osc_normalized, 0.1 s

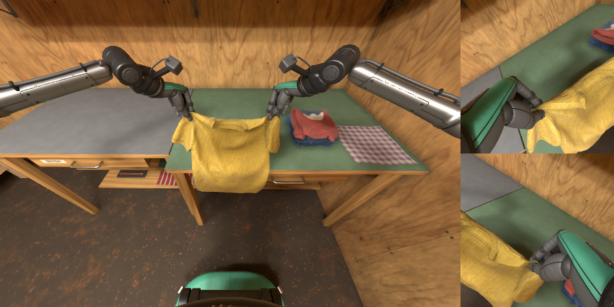R 576 -135 1005, -3 27 -96, 98 19 2, 0, tips 16 41 124, 21 53 127, 3 47 125, -12 47 122, -28 49 109. L 576 133 1002, -3 -27 -96, -98 19 -2, 0, tips 16 -40 124, 23 -51 126, 2 -50 125, -13 -47 122, -28 -49 110. Base. Head 0 40. Camera 139 0 1294, 68 0 -74, 0 -100 0

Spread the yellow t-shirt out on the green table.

[0.046, 0.001, -0.035, -0.009, 0.008, -0.009, 1.00, 0.000, 0.000, 0.000, 0.000, 0.000, 0.000, 0.000, 0.000, 0.000, 0.000, 0.000, 0.000, 0.000, 0.000, 0.000, 0.046, -0.001, -0.032, 0.003, 0.008, 0.020, 1.00, 0.000, 0.000, 0.000, 0.000, 0.000, 0.000, 0.000, 0.000, 0.000, 0.000, 0.000, 0.000, 0.000, 0.000, 0.000, 0.000, 0.000, 0.000, 0.000, 0.000]
